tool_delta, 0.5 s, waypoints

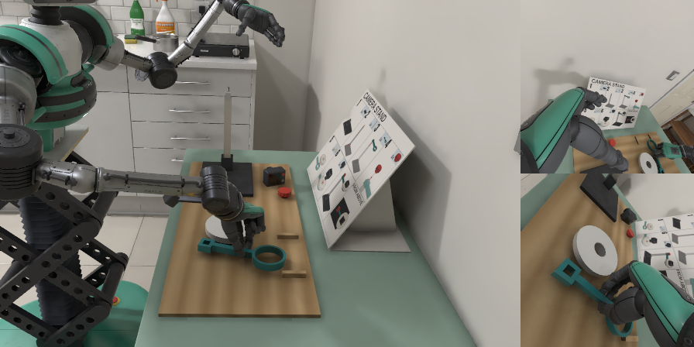R -11 586 827, 21 98 -6, 26 0 97, 7, tips 15 35 124, 23 56 125, 6 56 125, -9 40 61, -21 40 55. L 10 231 1360, 1 46 -89, -100 -5 -3, 96, tips 15 12 123, 21 -106 124, 4 -106 125, -13 -107 122, -28 -104 102. Base. Camera 622, 2 44 90, 100 -5 0

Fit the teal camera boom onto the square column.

R504557416505538523493t503522492i498488495m500489495r500501495l500501497 L500500500 B500500500
